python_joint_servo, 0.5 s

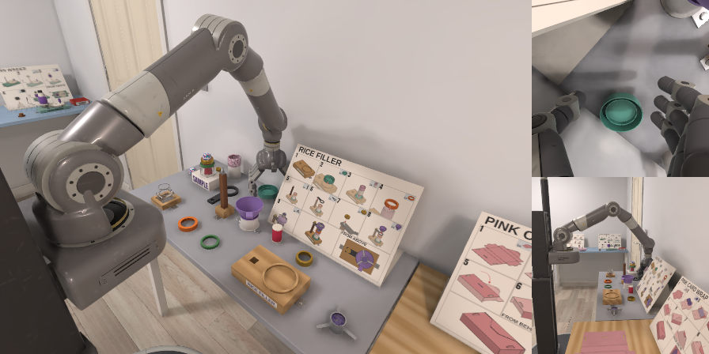R joints 7 56 11 82 -26 50 -130, 697 3 59, 0 0 -100, -59 81 0, 102, tips 0 -64 176, 30 62 178, 0 62 178, -30 62 178. Torso joints 808. Camera -120 -501 654, 73 47 -49, 56 -83 3
arm.servo_j([0.117, 0.979, 0.184, 1.433, -0.457, 0.869, -2.275])
arm.gripper.move(0.102)
arm.move_thumb(0.000, -0.064, 0.176)
arm.move_index(0.030, 0.062, 0.178)
arm.move_middle(0.000, 0.062, 0.178)
arm.move_ring(-0.030, 0.062, 0.178)
torso.move(0.808)

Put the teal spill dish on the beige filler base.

arm.servo_j([0.075, 0.993, 0.152, 1.393, -0.380, 0.838, -2.048])
arm.gripper.move(0.103)
